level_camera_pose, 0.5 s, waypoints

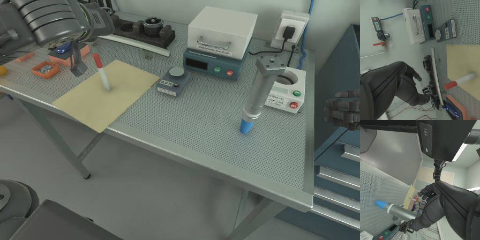R 276 234 222, -33 57 75, -91 1 -41, 62, tips 12 2 105, 18 77 106, 3 77 106, -10 78 102, -23 76 91. L -209 236 467, -55 57 61, -75 -1 -66, 22, tips 12 -15 104, 13 -63 105, 6 -37 62, -9 -33 55, -18 -33 50. Camera 459, 0 76 65, 100 0 0
R569559305467557575409501459062t500500500i500500500m500500500r500500500l500500500 L448559367445557561425499434022t500500500i500500500m500500500r500500500l500500500

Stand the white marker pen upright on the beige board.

done
